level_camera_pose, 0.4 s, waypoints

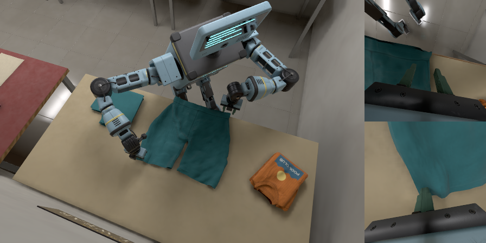R -283 1223 399, 0 100 0, 94 -1 -35, 0. L 243 1145 648, 0 100 0, 94 0 -34, 46. Base. Camera 1239, -3 89 45, 100 3 0
R429806350500600500594499465000 L561786412500600500594500466046 B500500500

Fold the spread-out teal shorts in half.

R424806351500600500594500465000
